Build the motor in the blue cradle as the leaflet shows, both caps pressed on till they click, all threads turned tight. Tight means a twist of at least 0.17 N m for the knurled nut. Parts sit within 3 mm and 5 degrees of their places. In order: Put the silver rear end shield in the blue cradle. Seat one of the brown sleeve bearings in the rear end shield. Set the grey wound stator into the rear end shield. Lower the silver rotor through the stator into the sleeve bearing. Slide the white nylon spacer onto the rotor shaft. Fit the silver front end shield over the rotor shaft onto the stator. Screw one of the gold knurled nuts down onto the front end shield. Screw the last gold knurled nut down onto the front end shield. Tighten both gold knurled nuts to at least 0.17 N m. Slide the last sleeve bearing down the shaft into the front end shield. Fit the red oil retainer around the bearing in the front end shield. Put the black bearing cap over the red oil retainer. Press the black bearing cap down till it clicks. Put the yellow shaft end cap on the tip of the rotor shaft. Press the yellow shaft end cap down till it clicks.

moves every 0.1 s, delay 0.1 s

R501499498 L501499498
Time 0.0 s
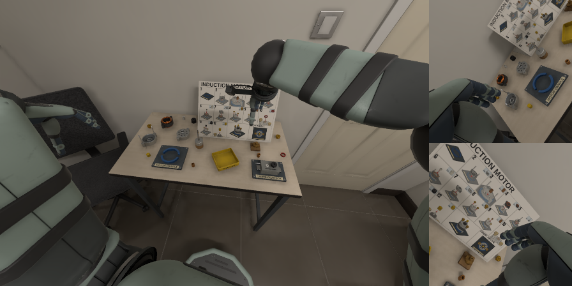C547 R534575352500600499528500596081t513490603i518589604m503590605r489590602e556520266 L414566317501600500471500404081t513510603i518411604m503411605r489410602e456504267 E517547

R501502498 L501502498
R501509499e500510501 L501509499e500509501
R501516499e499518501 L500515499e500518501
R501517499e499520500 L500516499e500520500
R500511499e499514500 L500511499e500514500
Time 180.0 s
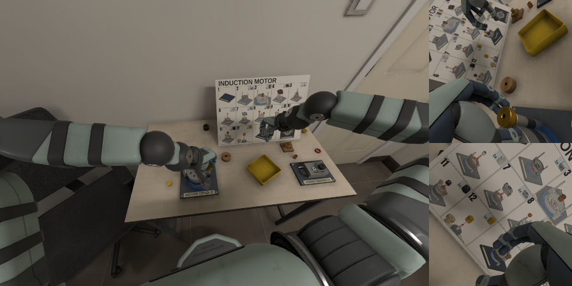C550 R554612352500600500486500599040t513513605i520566606m506566605r492534555e606543284 L496614314500600500458500409028t512481604i520441605m505441606r492467555e430531278 E484551

L499498501501447500500
L499498500501448500500
L499498500501452500500r500500501
L500499499501469500500e533507502
L499500499500488500500
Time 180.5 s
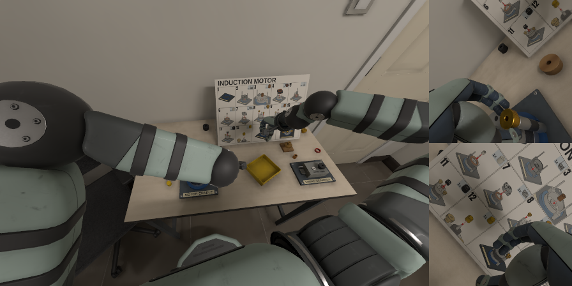C550 R554612352500600500486500599040t513513605i520566606m506566605r492534555e606542285 L495614315500600500544500410028t512481604i520441605m506441606r492467555e459529277 E484551

hold
L498499499500500500500
L500499498
hold
L500499498
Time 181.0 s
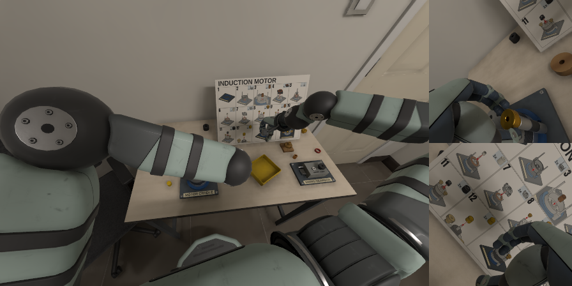C550 R554613352500600500486500599040t513513605i520566606m506566605r492534555e606543285 L496614314500600500548500412028t512481604i520441605m506441606r492467556e460529277 E484551

hold
hold
hold
hold
Lt500496500i500502500m500504500
Lt500495500i500504500m500506500
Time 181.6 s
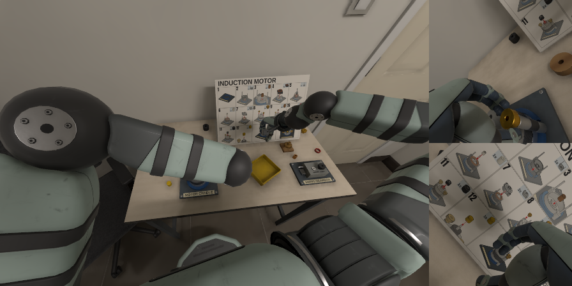C550 R554613352500600500486500599040t513513605i520566606m506566605r492534555e606543285 L496614314500600500548500412028t512481604i520441605m506441606r492467556e459529277 E484551

Lt500495500m500506500
Lt500501500i500504501m500506500
Li500504500m500501499
Lt500501500i500505500
Lt501495499i500501499m499503499
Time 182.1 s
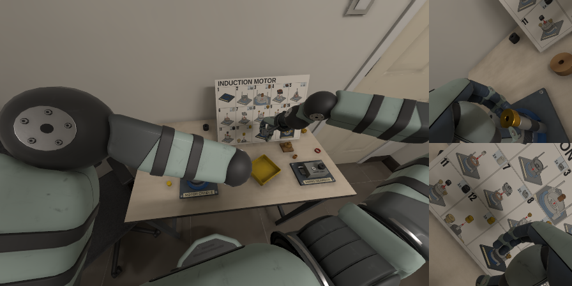C550 R554613352500600500486500599040t513513605i520566606m506566605r492534555e606543284 L496614314500600500548500412022t512480605i520446606m506446606r492467556e459529277 E484551

Lt501490498i500502499m499506499r500499498
Lt501489498i499503499r500500497
hold
L500499499500512500500t501492498i499504499m500505498r500500498e493492495
L500500499500533500500r500500498
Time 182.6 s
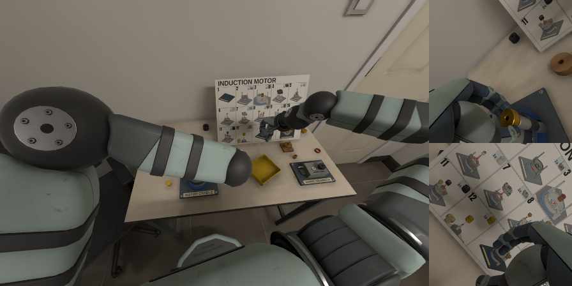C550 R554613352500600500486500599040t513513605i520566606m506566605r492534555e606543285 L496614314500600500546500411019t512478605i520445605m505447606r492466553e458528276 E484551

L499501498499549499500r500500498
L499501497499555499500
L499502497499556499500t499492498r500500498e432510498
L500502497499554499500t498491498i500506498r500500498e440513494
L501501497499554499500t498490498i499507498m500506498r500500498
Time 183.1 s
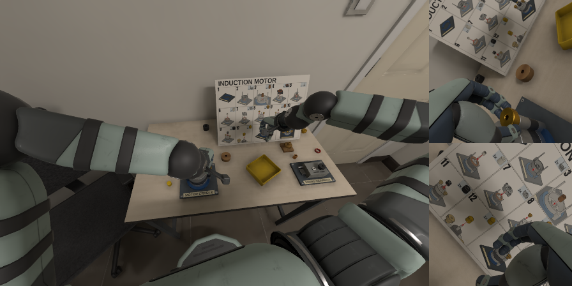C550 R554613352500600500486500599040t513513605i520566606m506566605r492534555e606543284 L496614314500600500461500408018t514477604i520445605m505448606r492466550e428528274 E484551

L500501496500555499500t499489497r500499498
L500502497500557499500
L499502497499557500500m500507497
L500501497499557500500r500499499
L500501497499557500500
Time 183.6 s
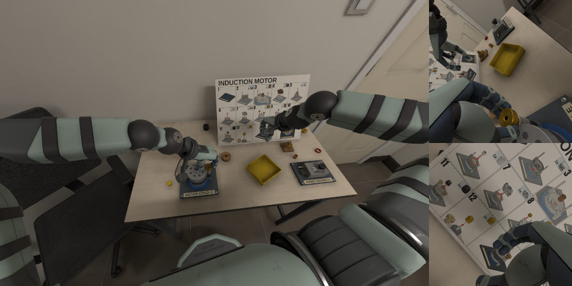C550 R554612352500600500486500599040t513513605i520566606m506566605r492534555e607543284 L496613314500600501402500482018t512477604i520445605m505447606r492465548e418537276 E484551

L499501497499546500500
L499501498499525500500
hold
L498500497
hold
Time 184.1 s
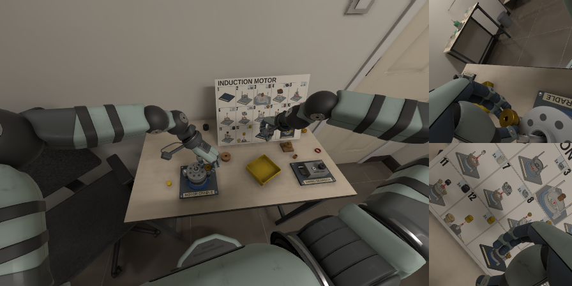C550 R554612352500600500486500599040t513513605i520566606m506566605r492534555e606543284 L496614314501600500406501534018t512477604i519446605m505448605r492465547e425537280 E484551

L499500498500504501500
L499500498500514501500
L500499498500517501500
L500499498499510500500
L499499498499503500500
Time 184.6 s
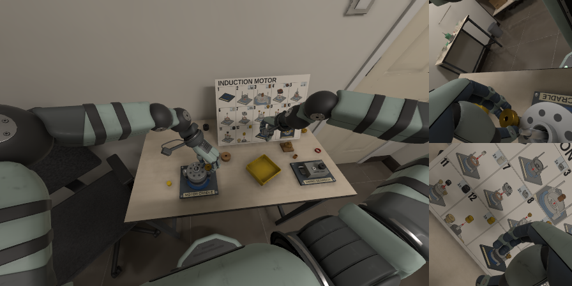C551 R554612352500600500486500599040t513513605i520566606m506566605r492534555e606543284 L496614314500600500413500549018t512478604i519446605m505448605r492465547e430537281 E484551

L499499498t500489498i500505499m501505499r500499500
Lt500488497
L499499498500504500500
L499500498500514500500m500506498
L499500498500517500500t501488497
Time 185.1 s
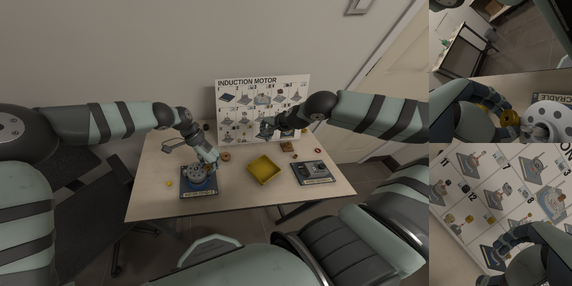C551 R554612352500600500486500599040t513513605i520566606m506566605r492534555e606543284 L496614314501600500416501554018t511478604i520446605m506447606r492464547e432537282 E484551

L499499498500510500500
L499499498
hold
hold
L499500498500510501500
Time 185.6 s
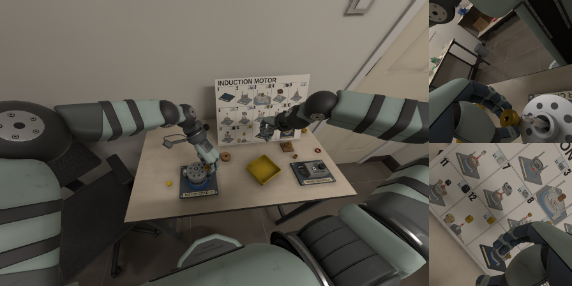C551 R554612352500600500486500599040t513513605i520566606m506566605r492534555e606543284 L496614314501600500423501564018t512478604i520446605m505447606r492464547e435537282 E484551

L499500498500519501500
L499499499500515500500
L499499499
Lt501490498m500505498
Lt501492498i499504498m500504498
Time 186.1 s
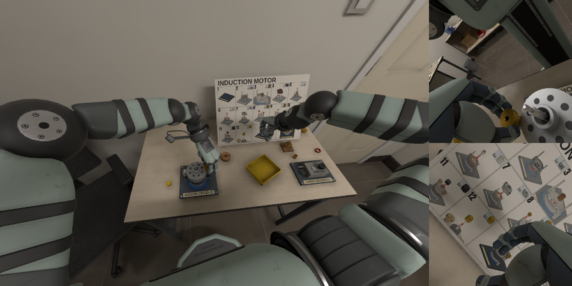C551 R554612352500600500486500599040t513513605i520566606m506566605r492534555e606543284 L496614314500600499436501577018t512478604i520446605m505448606r492464547e440537283 E484551

L499500498500502500500t501491498i499505498m500505498
L499499498500510500500t501489497
L499499499501517500500t501488497i499506499m500506498
L499499498501514501500
L499499498t500490498i499505499m500505498
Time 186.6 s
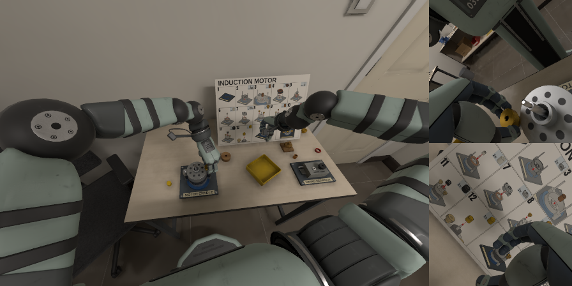C551 R554612352500600500486500599040t513513605i520566606m506566605r492534555e606543284 L496614314500600500449500586018t513477604i520446605m505448606r492464547e446536283 E484551

L499499499500501500500t500492498m500504498
Lt500490497
Lt500489497m500505498
L499499498500502500500t500488497i499506498m500506498
L499499498500510500500
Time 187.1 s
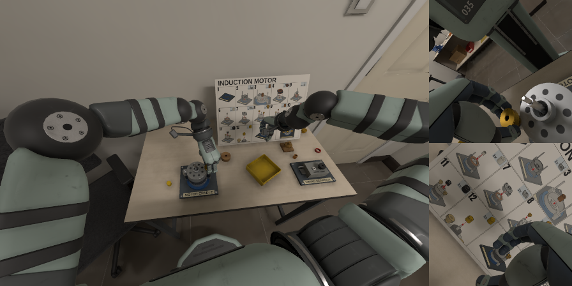C550 R554612352500600500486500599040t513513605i520566606m506566605r492534555e606543284 L496614314500600500451500587018t513478604i520446605m505447606r492464547e447537283 E484551

L499499499500517500500t499492498i499505498m500504498
L499499499500514500500t499491498
Lt499492498
Li499505499m500504499
Lt499491498
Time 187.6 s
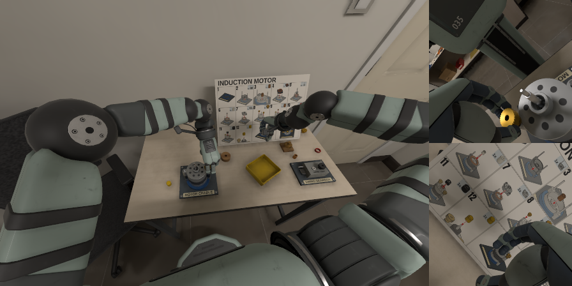C550 R554612352500600500486500599040t513513605i520566606m506566605r492534555e606543284 L496614314500600500468500595018t513478604i520446605m505447605r492464547e452537283 E484551

L499499499500502500500t499489497i499506498m500506498
L499499499500510500500i499507498
L499499499500517500500t499489497
L499498498500514500500
Lt499490498
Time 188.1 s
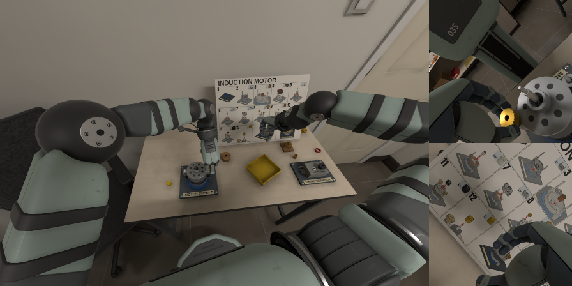C550 R554612352500600500486500599040t513513605i520566606m506566605r492534555e606543284 L496614314500600499483501598018t513477604i520446605m505447606r492464547e457537283 E484551

Lt499489497
hold
Lt499491498i499505499m500504499
Lt500497500i500502500m500502500
L499499499t500501500i500499500m500499500
hold
Lt500501499m500499499
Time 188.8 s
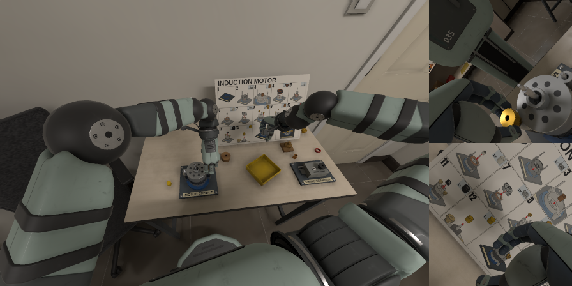C550 R554612352500600500486500599040t513513605i520566606m506566605r492534555e606543284 L496614314500600499485501599022t513479604i520444605m505445606r492464547e457537283 E484551

Lt500501500i500499500
Lt500503500i500497500m500497500
Lt500504500i500495500m500493500r500501502
Lt500503500i500496500m500493499r500501504
Lt500501500m500496499r500501504
Lm500499500r500501505
Lm500501500r500501504
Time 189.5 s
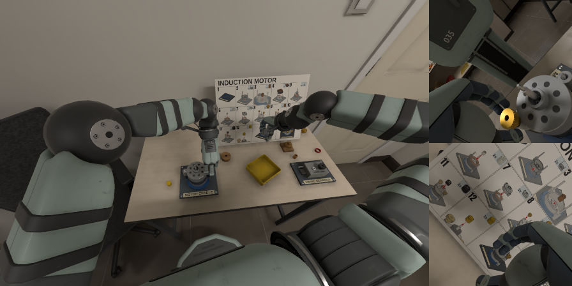C550 R554612352500600500486500599040t513513605i520566606m506566605r492534555e606543284 L496614314500600499485501599031t513483604i520439606m505438605r492465551e457537283 E484551

Lr500501503
Lr500501502
hold
R502499499 L500497499
R514500502500501500500e511518498 L500488499
R528502505500502500500e520535494 L498477498
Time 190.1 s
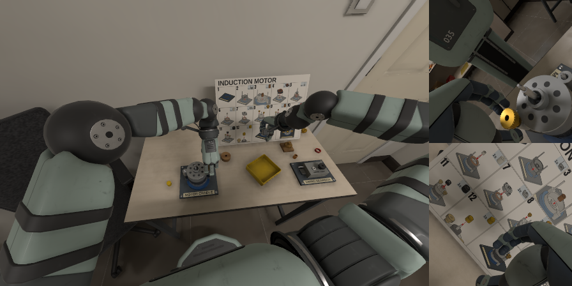C550 R555612352500600500486500599040t513513605i520566606m506566605r492534555e608545284 L496613314500600499485501599031t513483604i520439606m505439605r492467555e457537283 E484551

R541503508500503500500e523546490 L493469497501497500500
R548504509500504499500e520547488 L488469496500493500500
R550503509500505499500e515541488 L482478496500487500500
R550503509500504499500e511533488 L479490495500483499500
R549503510500504500500 L478500494500481500500
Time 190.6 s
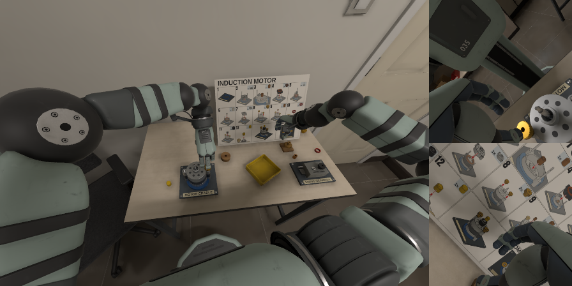C550 R577614357500600500493500600040t513513605i520566606m506566605r492534555e617568277 L491601313500600500472500596031t513483604i520439606m505439605r492467555e446529278 E484551

R549504511500504500500 L478503494500481500500
R549504512500504499500 L479504495500481500500
R549504514500504499500 L479504495500481500500
R546505518501504499500 L480505495500481500500e468503494
R543506522501504499500 L479505494500481500500
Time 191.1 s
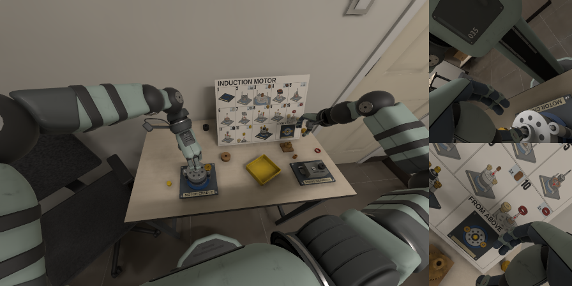C550 R604617364500600500500500600040t513513605i520566606m506566605r492534555e618572276 L480602311500600500441500581031t513483604i520439606m505439605r492467555e430528275 E484551

R534510529500504500500 L478505494500481500500
R523512534500504500500 L479504495500481500500
R513516528501503499500 L479504495500481500500
R505519518 L479505495500481500500
R501513507 L480504494500481500500
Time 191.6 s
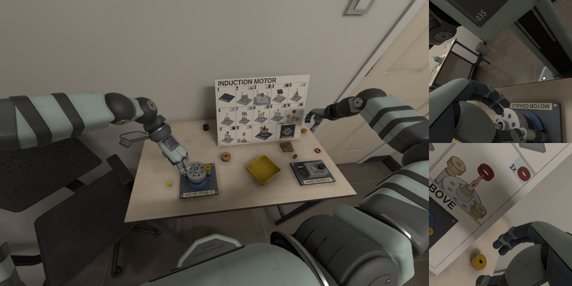C551 R618624379500600500505500600040t513513605i520566606m506566605r492534555e611562287 L469605309500600500417500555031t513483604i520439606m505439605r492467555e413529267 E484551

R500504501 L480504494500481500500
L480504494500481500500
L479505494500481500500
L479505495500481500500
L479504495500481500500
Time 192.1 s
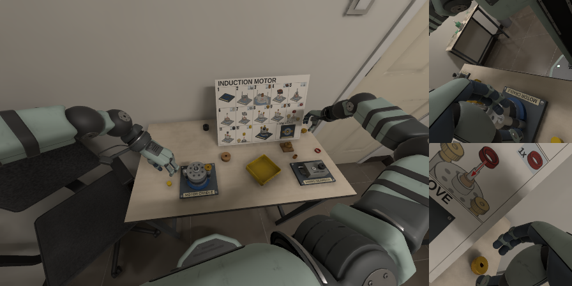C550 R618626380500600500506500600040t513513605i520566606m506566605r492534555e611562288 L460607307500600500404500527031t513483604i520439606m505439605r492467555e403531260 E484551

L480504495500481500500e479509481
L480504495500481500500
L480505495500481500500
L479505495500481500500
L479504494500481500500
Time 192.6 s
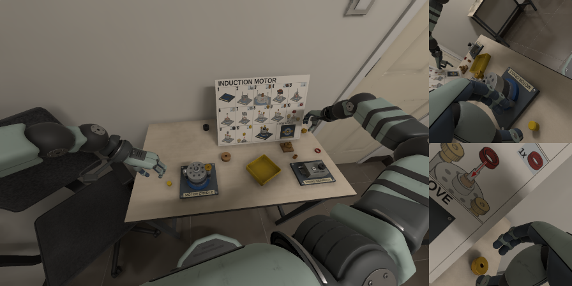C550 R618627380500600500506500600040t513513605i520566606m506566605r492534555e611562289 L448610305500600500401500488031t513483604i520439606m505439605r492467555e390536246 E484551

L480504494500481500500
L480504495500481501500
L481504495500483501500
L488503497500489500500
L495501498
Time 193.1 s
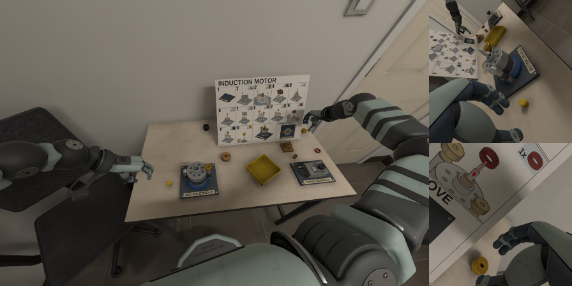C550 R618627380500600500506500600040t513513605i520566606m506566605r492534555e611562289 L438612304500600500410500457031t513483604i520439606m505439605r492467555e384539236 E484551

hold
L500499499500500500500
hold
R500500499
R501508501
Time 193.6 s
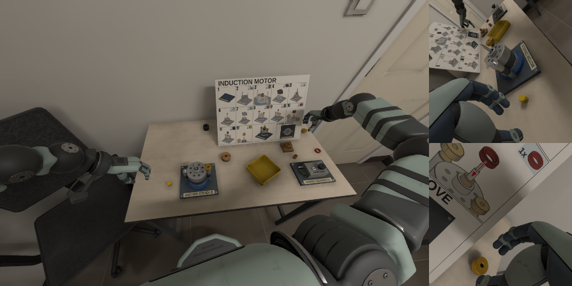C550 R618627381500600500506500600040t513513605i520566606m506566605r492534555e611562289 L437612304500600500411500455031t513483604i520439606m505439605r492467555e384539236 E484551

R503517503
R503521502
R501518500
R499510498
R499502498
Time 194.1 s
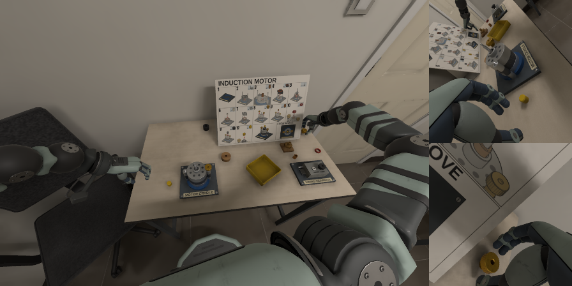C550 R619636382500600500505500600040t513513605i520566606m506566605r492534555e610565291 L437612304500600500411500455031t513483604i520439606m505439605r492467555e384539236 E484551

hold
hold
Rt500503500i500498500m499498500
Rt500506500i500494500m499495500
Rt500506500m500495500
Rt500505500i500494500m500495500
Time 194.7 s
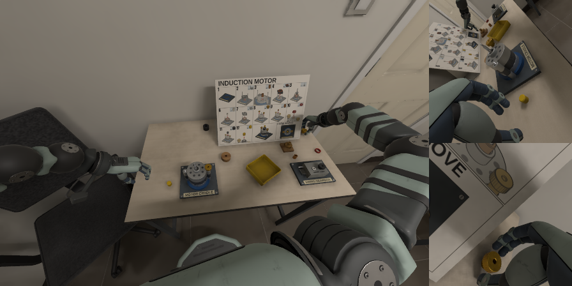C550 R619636382500600500506500600031t513518605i520561606m505562605r492534555e610565291 L437612304500600500411500455031t513483604i520439606m505439605r492467555e384539236 E484551

Rt500505500i500494500m500495500
Rt500505500i500494500m500495500
Rt500505500i500494500m500495500
Rt500500499m500495500
Ri500499499m500495500
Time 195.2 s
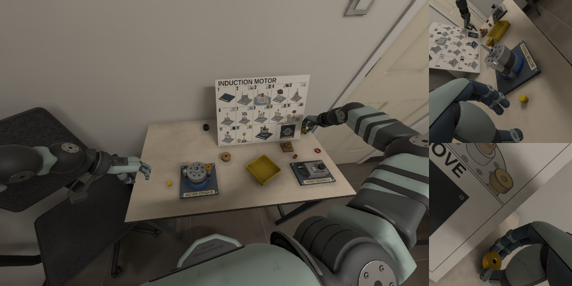C550 R619636382500600500506500600021t513521605i520555606m505555605r492534555e610565291 L437612304500600500411500455031t513483604i520439606m505439605r492467555e384539236 E484551

Rt500504499i500497499m500500499
Rt501510499i500496499m500500499
Rt501514498i499494499m500498499r500500497
Rt501512497i499493498m500496499
hold
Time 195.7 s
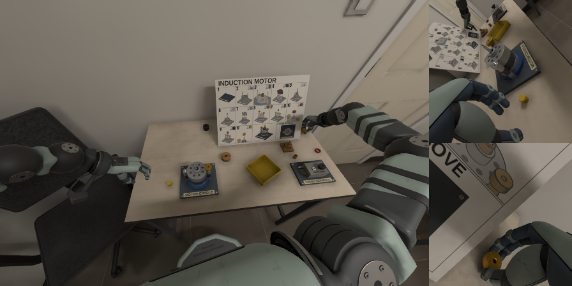C550 R619636382500600500506500600019t512523605i520554606m505555605r492534553e610565291 L437612304500600500411500455031t513483604i520439606m505439605r492467555e384539236 E484551

Ri499492498m500495498r500500498
Rr500500498
Rt502512497r500500498
R499497499r500500498
R499487499r500500498e501500498
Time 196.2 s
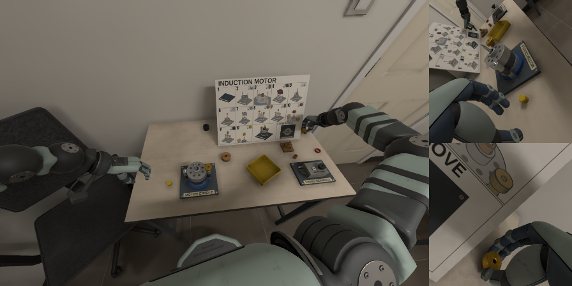C550 R619636382500600500506500600019t512523604i521554606m505554605r492534550e610565291 L437612304500600500411500455031t513483604i520439606m505439605r492467555e384539236 E484551

R499475499r500501498
R499463497
R496454494500497500500
R489457482500491500500r500501499
R482467470500485500500
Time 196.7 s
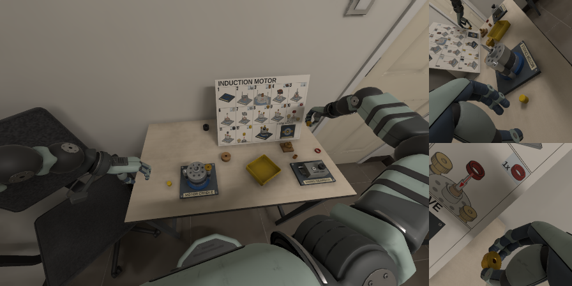C550 R617618379500600501500499600018t513523604i521554606m505554605r492535548e612561286 L438613303500600500411500455031t513483604i520439606m505439605r492467555e384539236 E484551

R476481462500482500500
R471489459500480500500
R466494461499481500500
R462494464499481500500
R459493468499481500500e505516491
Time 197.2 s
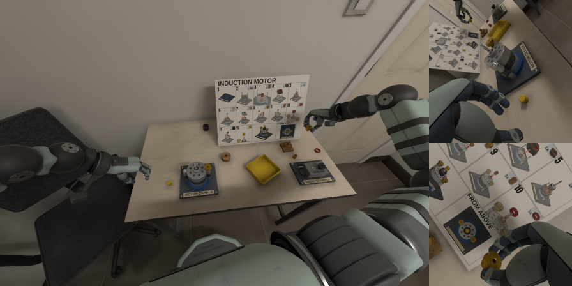C550 R602611360501600501467499594018t513523604i521554606m505554605r492536547e619574275 L437612304500600500411500455031t513483604i520439606m505439605r492467555e384539236 E484551

R456493471500481501500e503507493 Le500501501
R454494473499481501500
R453494476499481501500
R452492480500481501500
R451493482500481500500t502512497i498492497
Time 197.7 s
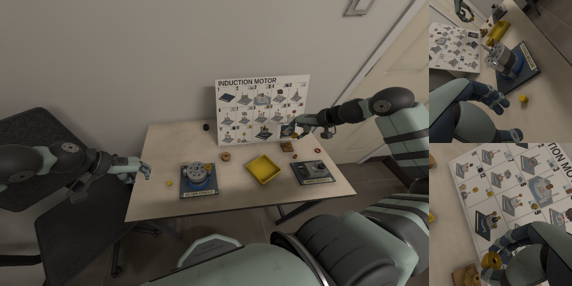C550 R578608347500600501437499578018t513523604i521554606m505554605r492536547e620575273 L437612304500600500411500455031t513483604i520439606m505439605r492467555e384539236 E484551

R452493483500482500500
R451493483500481501500
R451493483500481501500
R452493483500482501500
R451492483500482500500
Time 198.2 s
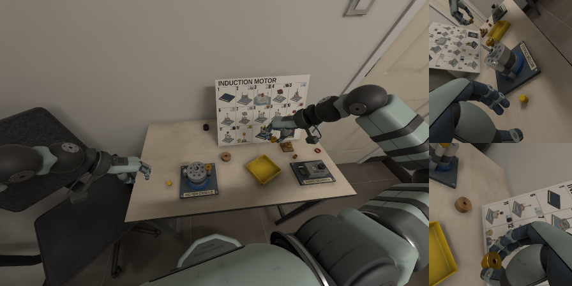C550 R553605339500600500415500552019t513523604i520554605m505554605r492536547e617566279 L437612304500600500411500455031t513483604i520439606m505439605r492467555e384539236 E484551

R452492483500481500500
R451493483500481501500
R451493483500482501500
R451493483500482501500
R452493483500481501500
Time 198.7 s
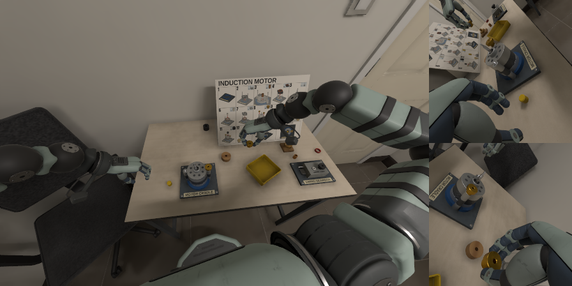C550 R528602330500600500402500521019t513523604i520554605m505554605r492536547e608552289 L438612304500600500411500455031t513483604i520439606m505439605r492467555e384539236 E484551

R452493483500481501500
R452493483500481500500
R452493483500482500500
R452493483500482501500
R452493483500482501500
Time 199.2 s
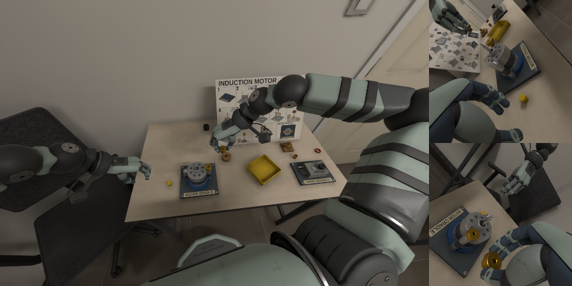C550 R502599322500600499401500487019t513523604i520554605m505554605r492536547e590540301 L438612304500600500411500455031t513483604i520439606m505439605r492467555e384539236 E484551

R452493483500481501500
R452493483500482501500
R454496483500482500500
R460509485500485500500
R468523488500488500500e462511516
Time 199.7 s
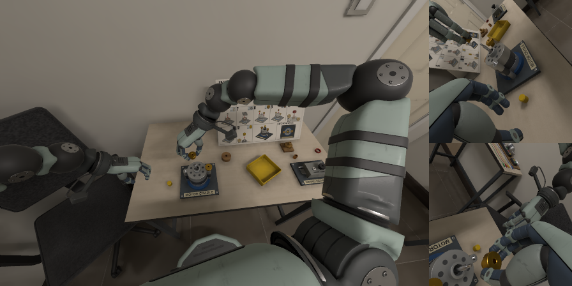C550 R478598313500600499410500456019t513523604i520554605m505554605r492536547e566534309 L438612304500600500411500455031t513483604i520439606m505439605r492467555e385539236 E484551

R482531494
R495530498500498501500
R501518499
R502506499
hold
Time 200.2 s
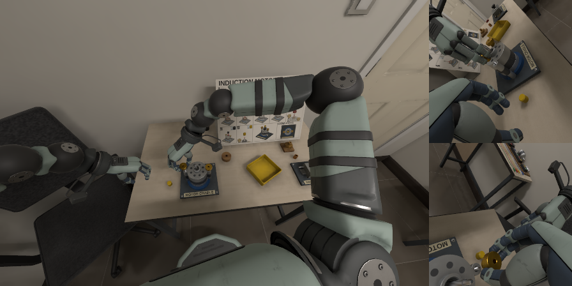C550 R473609312500600499413499451019t513523604i520554605m505554605r492536547e559540313 L438612303500600500411500455031t513483604i520439606m505439605r492467555e384539235 E484551

hold
hold
hold
R503499500
hold
hold
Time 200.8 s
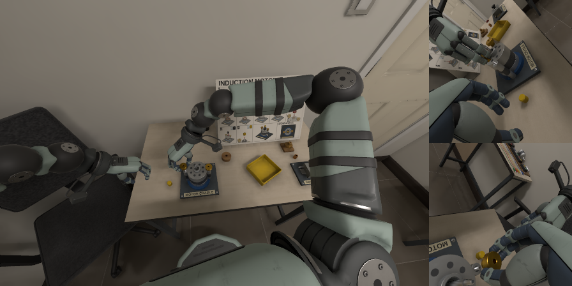C550 R473609312500600499413499451019t513523604i520554605m505554605r492536547e560540313 L438612303500600500411500455031t513483604i520439606m505439605r492467555e385539236 E484551

hold
R501504500
R501508501501500499500
hold
hold
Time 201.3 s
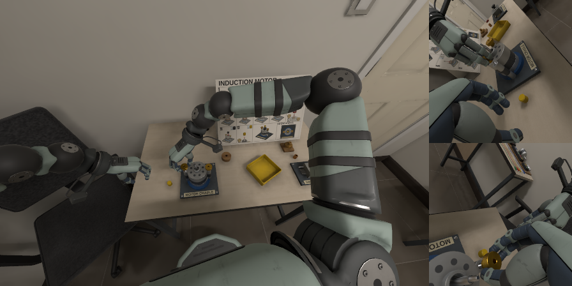C550 R474611312501600499413500451019t513523604i520554605m505554605r492536547e559540314 L438612303500600500411500455031t513483604i520439606m505439605r492467555e385539236 E484551

hold
R501499499
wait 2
R500500499
R500501499
R500503499
R501504499
R501504499
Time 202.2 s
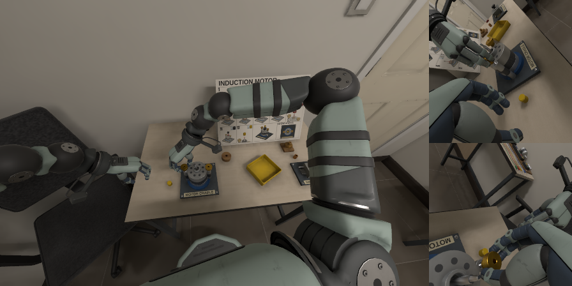C550 R473612312501600499413500451019t513523604i520554605m505554605r492536547e559541314 L438612303500600500411500455031t513483604i520439606m505439605r492467555e385539236 E484551

R501503499
R501502499
hold
hold
R501500500500508501500
